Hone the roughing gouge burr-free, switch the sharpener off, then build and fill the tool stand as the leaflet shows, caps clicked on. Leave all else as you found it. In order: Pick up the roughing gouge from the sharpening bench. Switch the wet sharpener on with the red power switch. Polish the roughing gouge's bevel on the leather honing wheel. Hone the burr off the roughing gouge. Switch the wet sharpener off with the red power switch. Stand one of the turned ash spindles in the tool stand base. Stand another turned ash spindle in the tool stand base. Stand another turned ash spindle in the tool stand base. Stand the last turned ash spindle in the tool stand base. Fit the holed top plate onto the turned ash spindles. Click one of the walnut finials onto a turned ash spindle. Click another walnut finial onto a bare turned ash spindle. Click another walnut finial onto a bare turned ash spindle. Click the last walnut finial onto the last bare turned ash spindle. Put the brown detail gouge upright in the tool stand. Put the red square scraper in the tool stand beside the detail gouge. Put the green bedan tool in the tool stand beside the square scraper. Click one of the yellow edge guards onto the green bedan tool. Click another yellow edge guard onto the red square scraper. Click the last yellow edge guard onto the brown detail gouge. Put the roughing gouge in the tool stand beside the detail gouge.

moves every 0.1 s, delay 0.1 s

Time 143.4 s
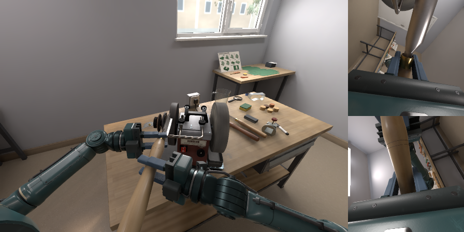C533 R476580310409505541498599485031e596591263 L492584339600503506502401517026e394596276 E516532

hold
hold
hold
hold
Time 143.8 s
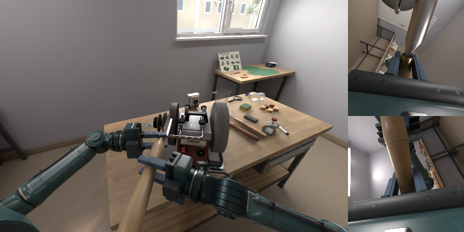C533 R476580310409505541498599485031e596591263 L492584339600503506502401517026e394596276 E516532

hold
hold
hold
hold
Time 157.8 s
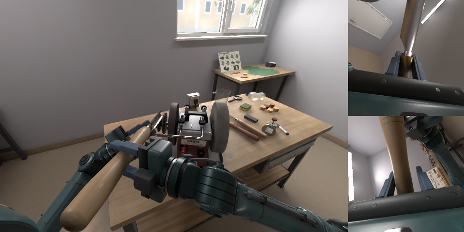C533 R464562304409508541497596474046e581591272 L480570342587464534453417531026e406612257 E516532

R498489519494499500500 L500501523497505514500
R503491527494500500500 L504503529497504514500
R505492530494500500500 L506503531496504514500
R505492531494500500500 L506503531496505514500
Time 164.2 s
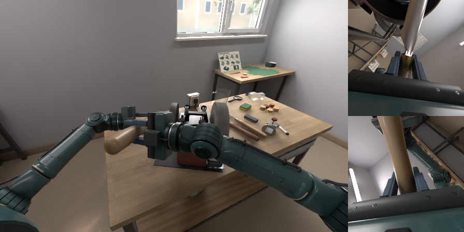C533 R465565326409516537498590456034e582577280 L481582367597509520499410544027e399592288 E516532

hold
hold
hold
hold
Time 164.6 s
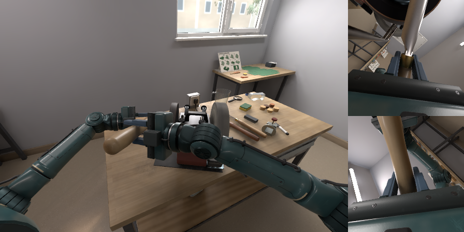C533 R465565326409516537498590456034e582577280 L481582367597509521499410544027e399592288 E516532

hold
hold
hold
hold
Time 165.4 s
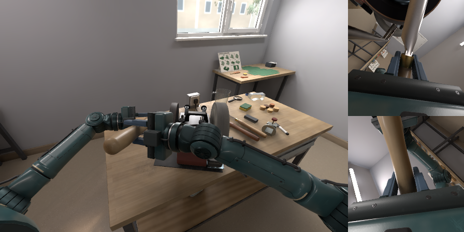C533 R465565326409516537498590455034e582577280 L481582367597509521499410544027e399592288 E516532

hold
hold
hold
hold
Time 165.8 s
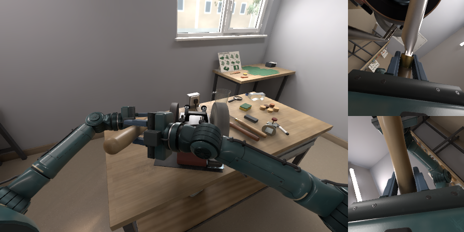C533 R465565326408516537498589455034e582577280 L481582367597509521499410544027e399592288 E516532

hold
hold
R500499501500501502500 L502509496497502504500
R500499501500502503500 L502510496497503506500
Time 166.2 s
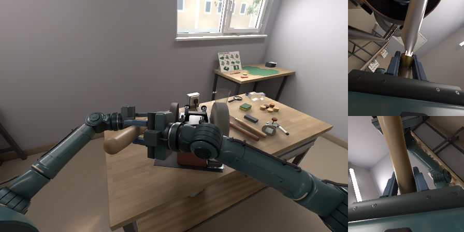C533 R465565327409515538496590456034e582578280 L481582367597510520500410544027e398591288 E516532

R500499501500501503500 L503510496
hold
R500499500 L502509496497502502500
hold
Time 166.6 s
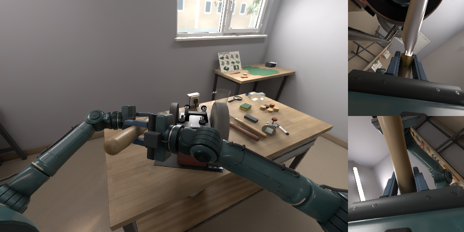C533 R465565327408512538494590456034e582580279 L481582367597512519503410544027e398590289 E516532

hold
hold
hold
hold
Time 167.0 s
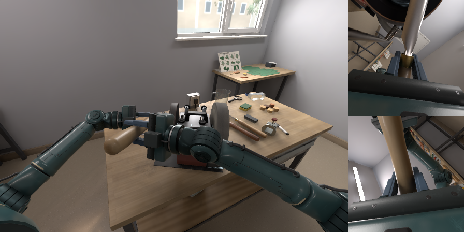C533 R465565327409512538494590457034e582580279 L481582367597513519503410544027e398590289 E516532

hold
R500499500499501501500
L503509495
hold
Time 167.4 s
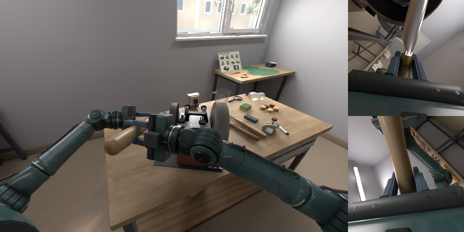C533 R465565327409512539493590457034e582580278 L481582367597513519503410544027e398590289 E516532

hold
R500499501
hold
hold
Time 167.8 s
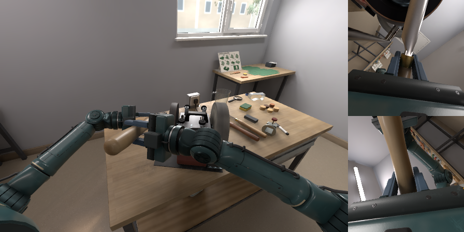C533 R465565327409512539493590457034e582580278 L481582367597513519503410544027e398590289 E516532

L503509496497502502500
hold
hold
hold
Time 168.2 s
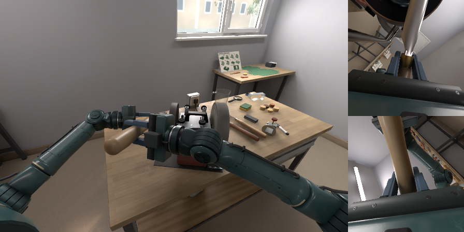C533 R465565327409512539493590457034e582580278 L481582367597513519503410544027e398590289 E516532

hold
hold
hold
R500498500
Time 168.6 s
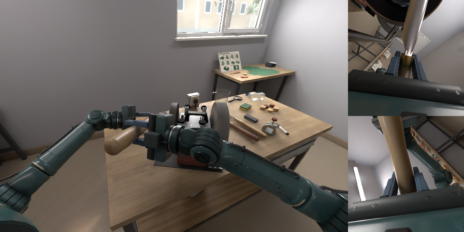C533 R465565327409512539493590457034e582580278 L481582367597513519504410544027e398590289 E516532

hold
L503509495496502503500
hold
hold
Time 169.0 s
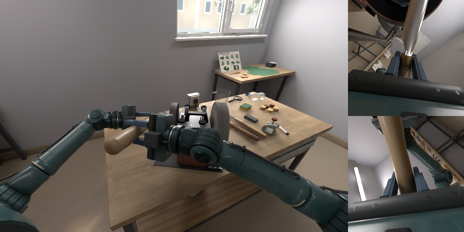C533 R465565327409512539493590457034e582580278 L481582367597513519504410544027e398590289 E516532

hold
R500499500499500501500 L503509495497502502500
hold
hold
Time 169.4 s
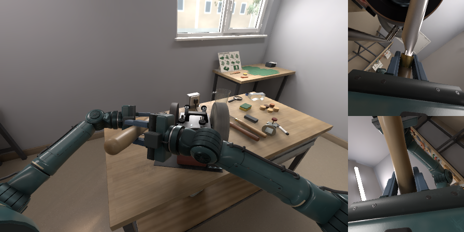C533 R466565327409511539492590457033e582581278 L481582367597514519504410544027e398590289 E516532

hold
hold
hold
hold
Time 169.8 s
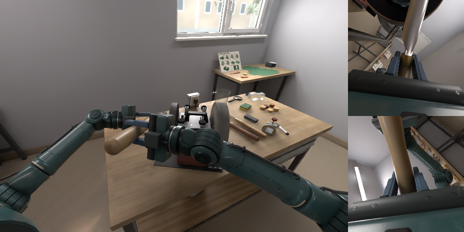C533 R466565327409511539492590457033e582581278 L481582367597514519504410544027e398590289 E516532

hold
hold
R499498500499501500500 L503509496497502502500
hold
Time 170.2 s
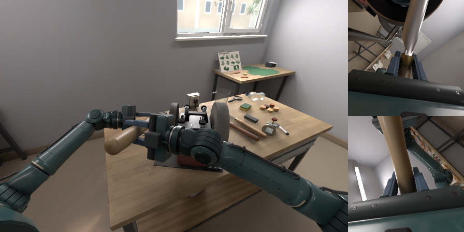C533 R466564327409511540492590456033e582581278 L481582367597514518505410544027e398590290 E516532

hold
hold
hold
hold
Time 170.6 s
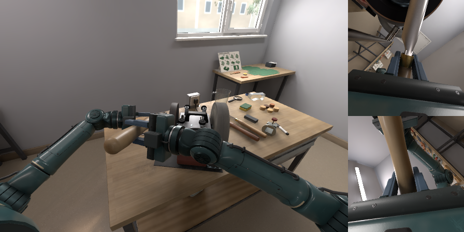C533 R466564327409511540492590457033e582581278 L481582367597514518505410544027e398590290 E516532

hold
hold
hold
hold
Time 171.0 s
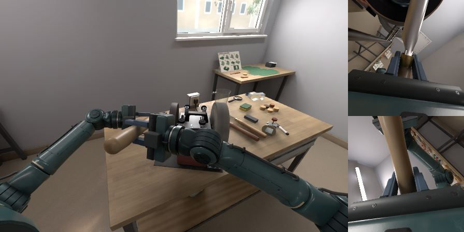C533 R466564327409511540492590457033e581581278 L481582367597514518504410544027e398590290 E516532

hold
hold
hold
hold
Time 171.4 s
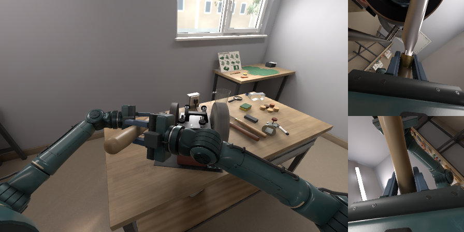C533 R465564327409511540492590457033e582581278 L481582367597513519504410544027e398590289 E516532

hold
hold
hold
hold
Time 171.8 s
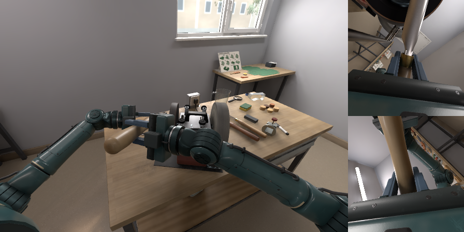C533 R466564327409511540492590457033e581582278 L481582367597514518505410544027e398590290 E516532

hold
hold
hold
R498500500 L502509495
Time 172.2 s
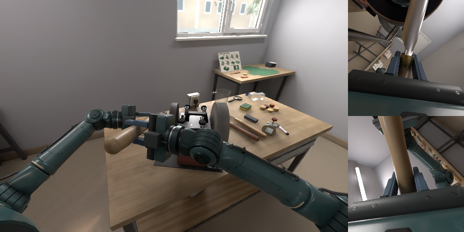C533 R466564327409511540492590457033e581582278 L481582367597514518504410544027e398590290 E516532

R496500500 L500510495
R497500500
hold
R500499500
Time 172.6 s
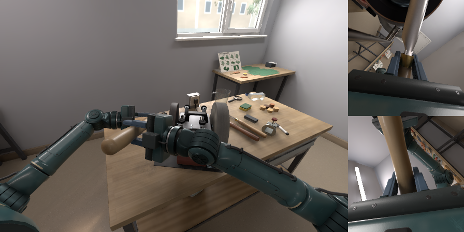C533 R464565327409511540492590457033e580582278 L480582367597514518504410544027e398590289 E516532

hold
hold
hold
hold
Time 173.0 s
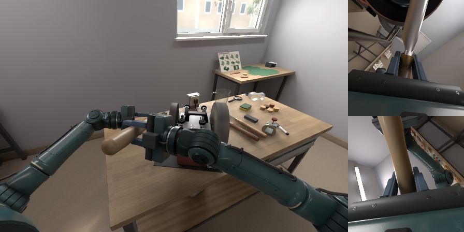C533 R464565327409511540492590457033e580582278 L480582367597514518505410544027e398590289 E516532

hold
hold
hold
hold
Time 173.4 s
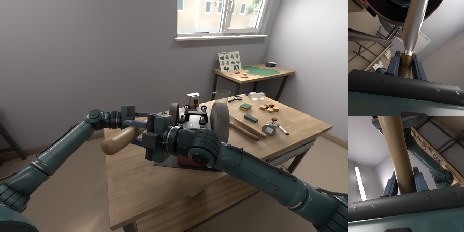C533 R464565327409511540492590457033e580582278 L480582367597514518504410544027e398590289 E516532

hold
hold
hold
hold
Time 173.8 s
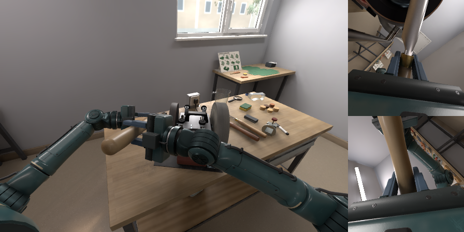C533 R464565327409511540492590457033e580582278 L480582367597514518504410544027e398590289 E516532

hold
hold
hold
hold
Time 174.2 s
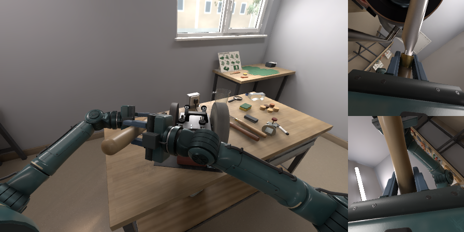C533 R464565327409511540492590457033e580582278 L480582367597514518504410544027e398590289 E516532

hold
R499499500499501502500 L502510495497502504500
R499500500499502504500 L501511495497503506500
R500499501499502505500 L501511495497504506500
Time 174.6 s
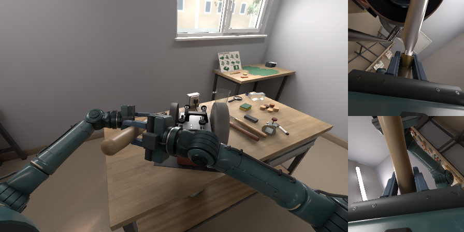C533 R464565327409508541489590458033e579585277 L480583367597517517508410543027e398589290 E516532

R501498501499502504500 L502511496497504506500
R501497501498502504500 L502510496497504506500
R500498501499502504500 L502510495497503507500
R500498500499502505500 L501510494497503507500
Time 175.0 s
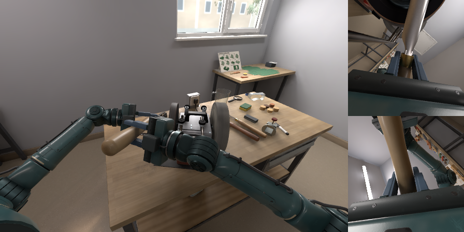C533 R465564327410502544482589459033e578589274 L480583367596522515514410542027e398587292 E516532

R500497500499502504500 L501510495496504506500
R500498501498501503500 L502510495496503504500
L501510495496502504500
hold
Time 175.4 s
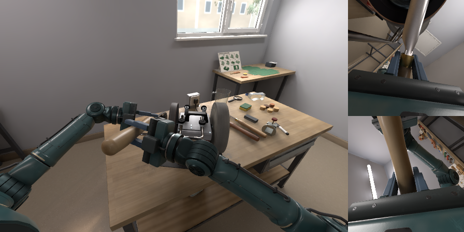C533 R465564327411498546478589459033e576593272 L480583367596526513518411542027e398586293 E516532

hold
hold
hold
hold
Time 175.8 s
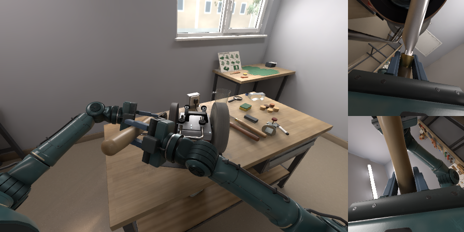C533 R465564327411498546478589459033e576593272 L480583367596526513518411542027e398586293 E516532

hold
hold
hold
hold
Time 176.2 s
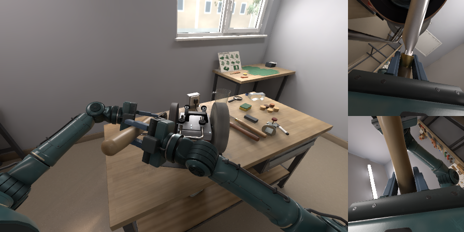C533 R465564327411499545478589459033e576593272 L480583367596526513518411542027e398586293 E516532

hold
L501510495497502503500
hold
hold
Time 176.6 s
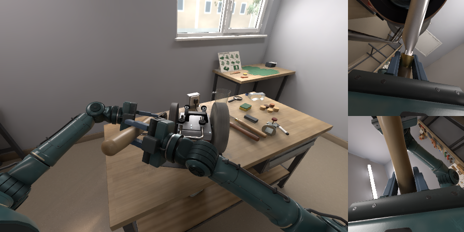C533 R465564327411498546478589459033e576593272 L480583367596526513519411542027e398586293 E516532

hold
hold
hold
L502510495497502503500
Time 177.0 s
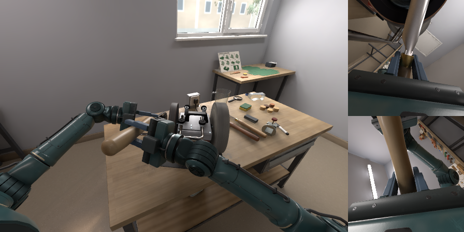C533 R465564327411498546478589459033e576593272 L480583367596526513519411542027e398585293 E516532

R500498500499500501500
hold
hold
hold
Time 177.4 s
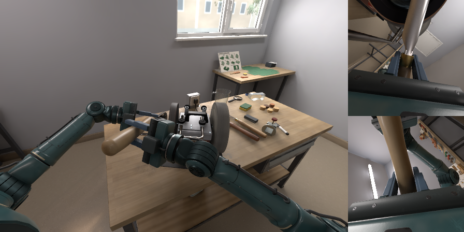C533 R465564327411498546477588459033e576593272 L480583367596527513519411542027e398585293 E516532

hold
hold
hold
R499499500498500501500
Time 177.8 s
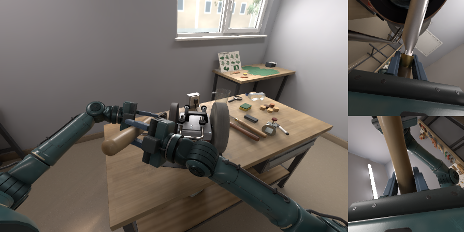C533 R465564327411498546477589460033e576593272 L480583367596526513519411541027e398585293 E516532

hold
hold
hold
R500499501 L501510495496501503500
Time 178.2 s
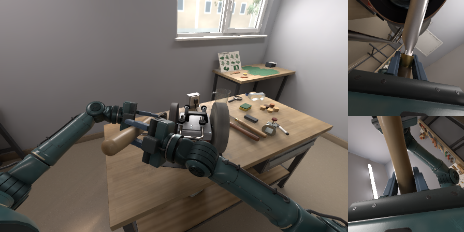C533 R465564327411498546477589460033e576593272 L480583366596527512520411541027e398585294 E516532

hold
hold
hold
hold
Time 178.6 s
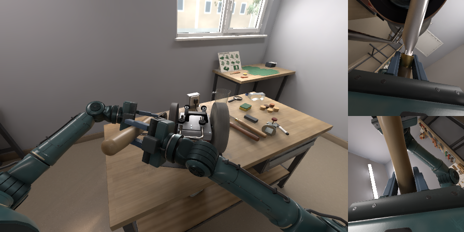C533 R465564327411498545477588460033e576593272 L480583366595527513520411541027e398585294 E516532

hold
hold
hold
hold
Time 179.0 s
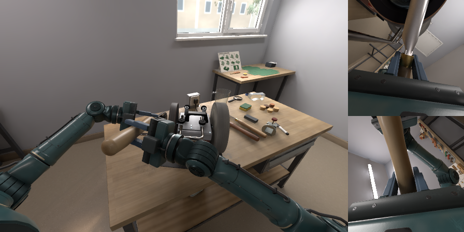C533 R465564327411498545477588459033e576593272 L480583367595527513520411541027e398585293 E516532

hold
hold
hold
hold
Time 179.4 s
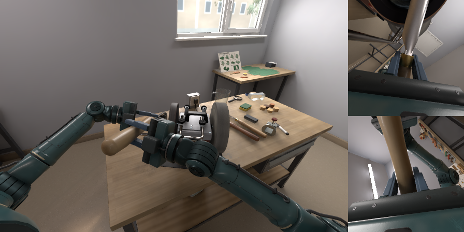C533 R465564327411498545477588459033e576593272 L480583367595527513520411541027e398585294 E516532

L502510495
hold
hold
hold
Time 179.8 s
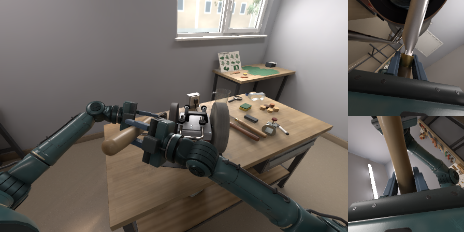C533 R465564327411498546477588459033e576593272 L480583367595527513520411541027e398585294 E516532

hold
hold
R499499500498501501513
hold
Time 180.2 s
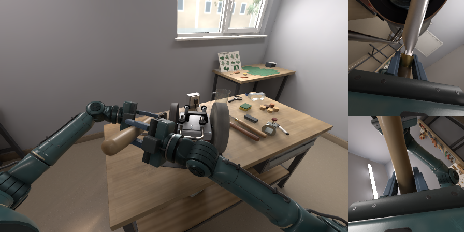C533 R465564327411498546477588459038e576593272 L480583366595527512520411541027e398585293 E516532

hold
R500499500 L501507496
R500499500500500500500
R500496501500499498500 L501504497496503506500
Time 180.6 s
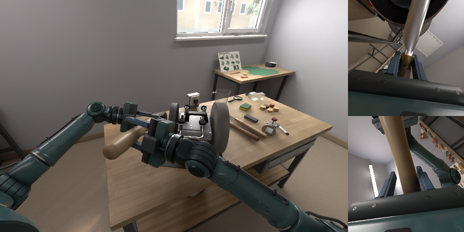C533 R465564327411498546476588459047e575594272 L480584366595527512520411541027e398585293 E516532

R501492503499498496500 L502500498497506511500
R501489504499497494500e511471517 L502496500498508514500
R502489505499497494500e512467517 L501494501500508515500
R502489504499497494500e510468515 L500491502501507514500
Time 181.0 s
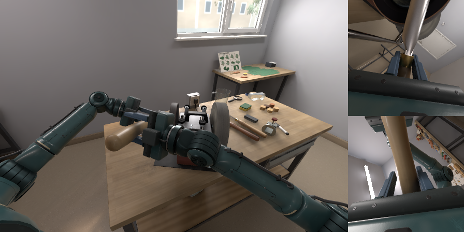C533 R465559329410504542484589457047e579583278 L481582367589545503540417539027e401579301 E516532

R502489503499497493500e508469513 L500489502501506513500
R501490503499497493500 L501488502501506513500
R502492503499497494500 L501488503502506512500
R502497503499497495500 L500494503502506510500
